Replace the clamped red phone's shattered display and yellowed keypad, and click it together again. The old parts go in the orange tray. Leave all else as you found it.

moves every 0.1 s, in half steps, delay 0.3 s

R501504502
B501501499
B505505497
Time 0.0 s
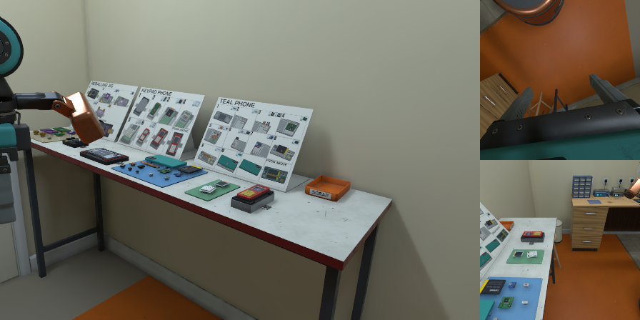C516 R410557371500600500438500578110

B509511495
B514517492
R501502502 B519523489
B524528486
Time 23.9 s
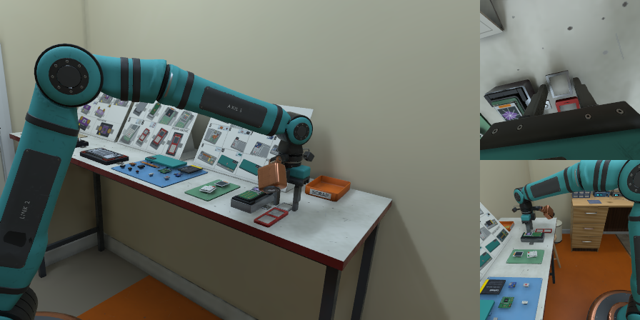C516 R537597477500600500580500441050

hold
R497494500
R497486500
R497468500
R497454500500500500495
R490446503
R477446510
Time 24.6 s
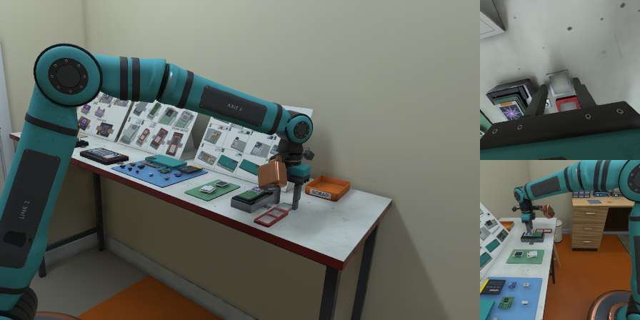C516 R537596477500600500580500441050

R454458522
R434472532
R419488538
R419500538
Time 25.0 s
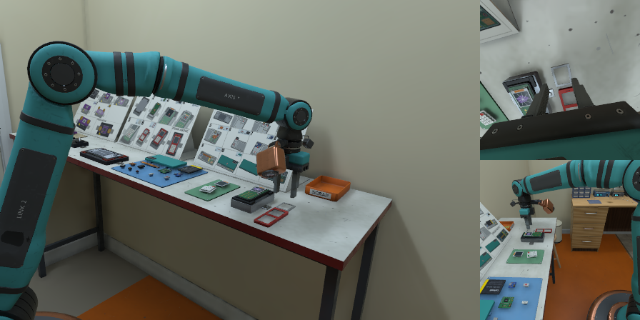C516 R535586478500600500580500440045

R431510531
R452518523
R474520512
R488520504
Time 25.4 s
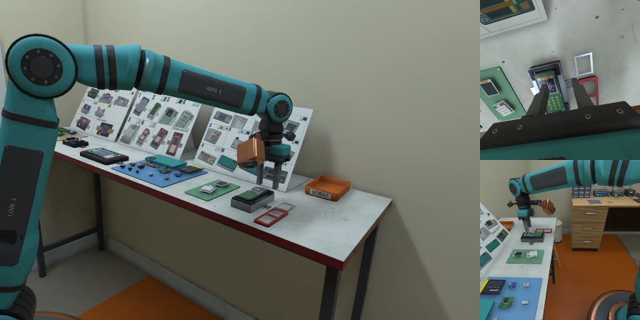C516 R522584485501600500580499440045

R494516499
R497512500
hold
hold
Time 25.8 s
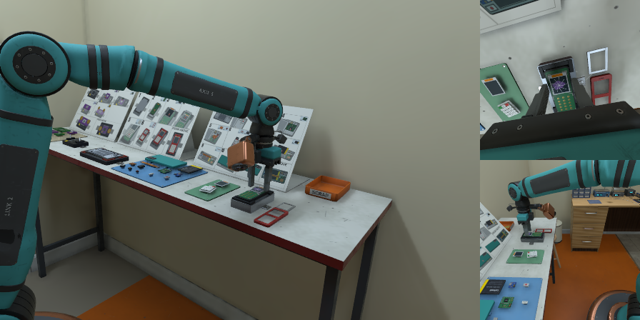C516 R517588487500600500580499440045

hold
R499500498500500500484
hold
hold
hold
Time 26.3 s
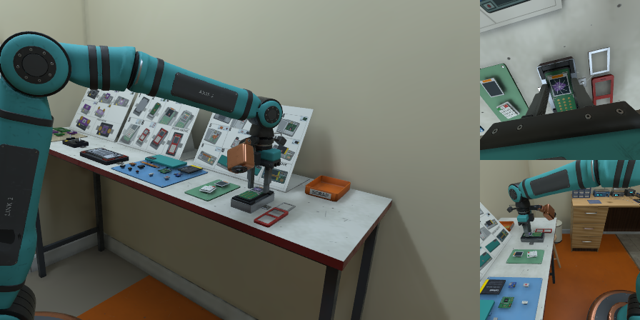C516 R517589487500600500580500441045

R497500500500500500493
R497500500500500500504
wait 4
R499494498
R502488499
R517480492502500499500
R538478487505500496500
R570484480506500495500
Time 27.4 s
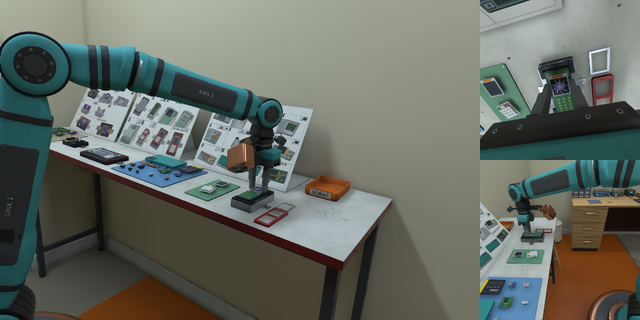C516 R517588487500600500580500441034

R597490480510498493500
R617496493511498492500
R624500512511498492500
R623500538512498489500
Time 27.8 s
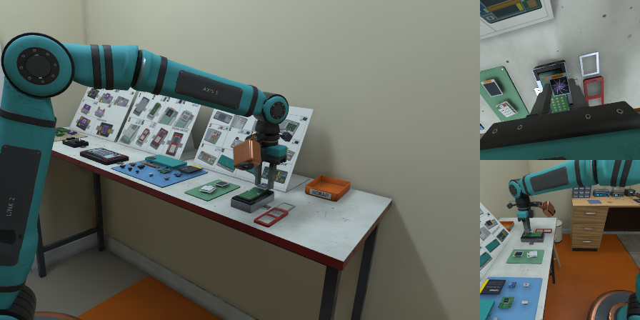C516 R523585485501600502580500441034

R618500554512498489500
R611500569512498489500
R605500581513498490500
R601500589513498490500
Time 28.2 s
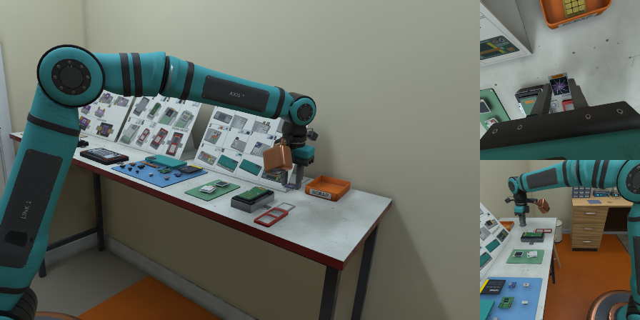C516 R544584487505600508581500442034

R594500592513498490500
R583502588513498490500
R571504579511498492500
R552510559
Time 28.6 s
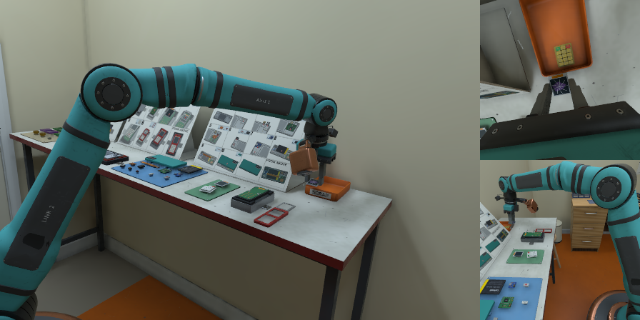C516 R564584500511598515582500443034

R532514539506500495500
R514512519
hold
hold
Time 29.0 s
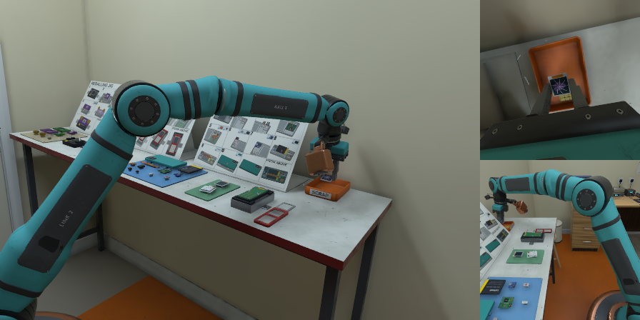C516 R577585514515597521583500444034

R499500498
hold
R499502498
R499514498
R499526498
R499538498
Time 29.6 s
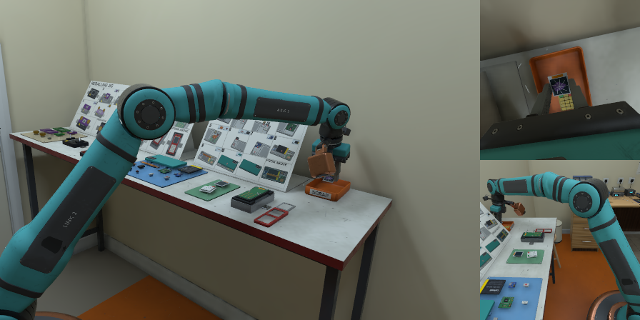C516 R579586517516596523583500444034

R499538498
R499532498
R497522500
hold
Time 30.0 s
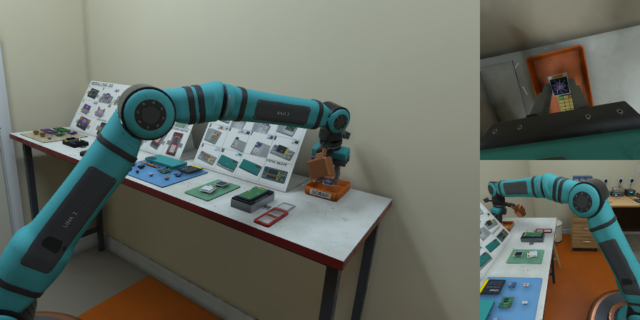C516 R579590517516596523583500444034

R499504498
hold
hold
hold
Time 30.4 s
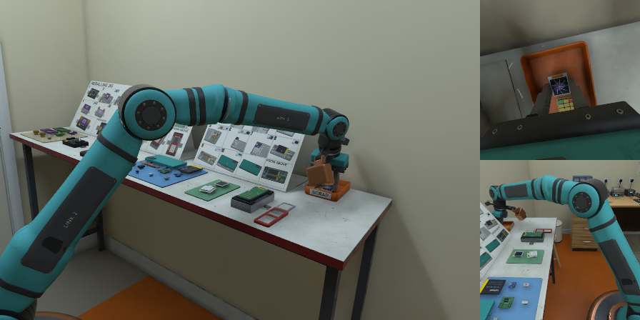C516 R579595517516596523583500444034

R497500500500500500510
R497500500500500500509
hold
hold
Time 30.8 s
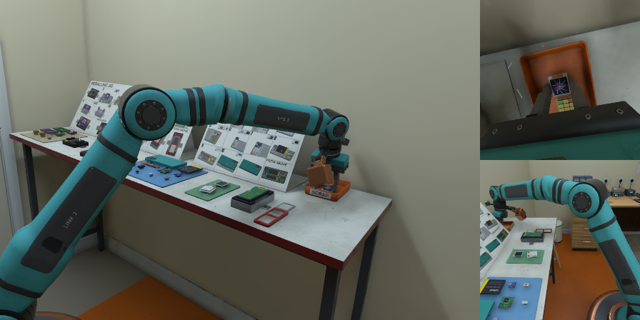C516 R580595517516596523583500444034

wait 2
R499494498
R499486498
R499476498
R498466497500500500503
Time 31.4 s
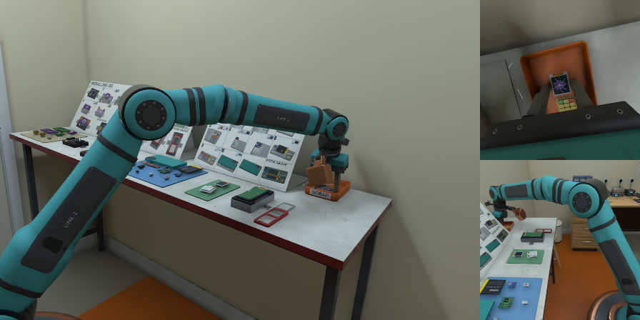C516 R579595517516596523583500444043

R490456487
R481450474498500501500
R462458449497500502500
R443474428494500505500
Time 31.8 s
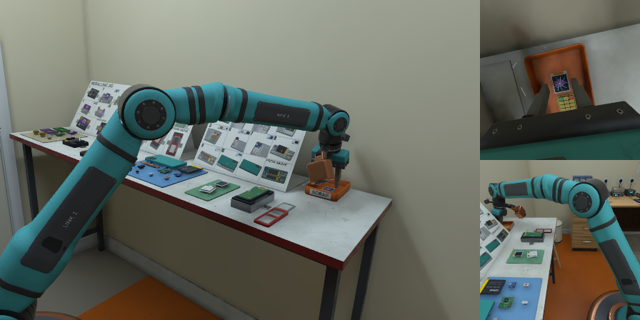C516 R579591517516596523583500444046

R424488412494502505500
R410496413492502506500
R397500419492502506500
R390502430490500507500
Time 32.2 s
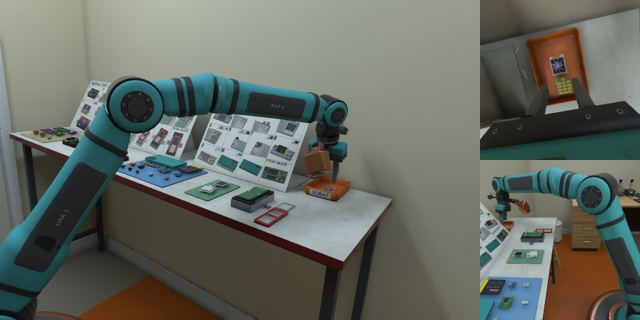C516 R572584507514597520583500444046

R380500447490500507500
R374500465490502507500
R369500485492502506500
R370502503492502506500
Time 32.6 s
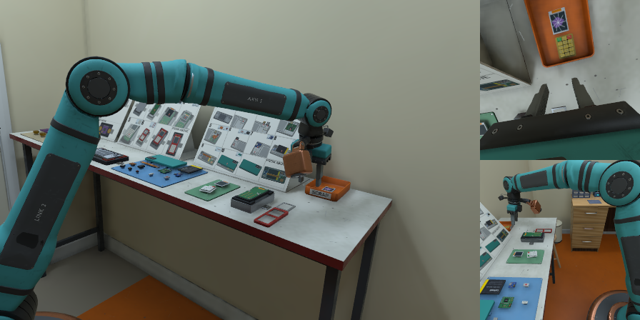C516 R555584494511598516582500443046

R372500519492500506500
R374500532490500507500
R377500542490502507500
R381502551490502507500
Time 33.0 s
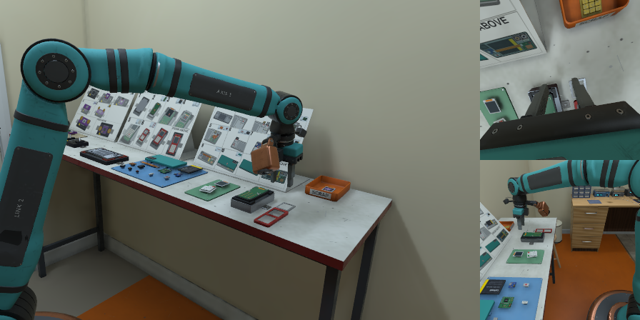C516 R532584491508599511581500442046

R384502559492502506500
R389502565493500508500
R396504565493500508500
R408508564495500506500
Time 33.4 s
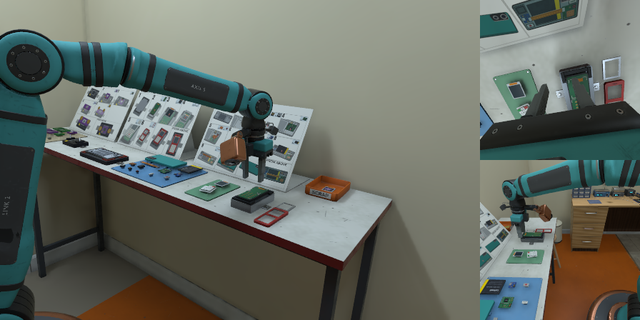C516 R511584499505600505581499441046

R429520548496502505500
R454530532
R478528517500500503500
R490520507
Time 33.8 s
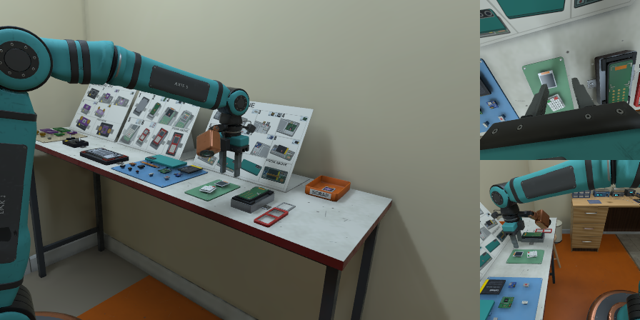C516 R493585510502600501580499440046

R497510502
R499506498
R499504498500500500500
R499502498
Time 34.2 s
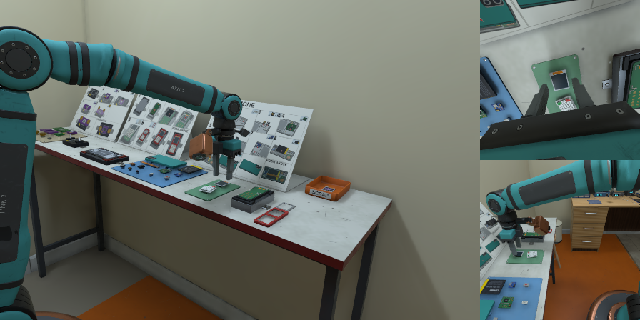C516 R489589513500600500580500440046

hold
hold
R499510498
R497520500
R496526498
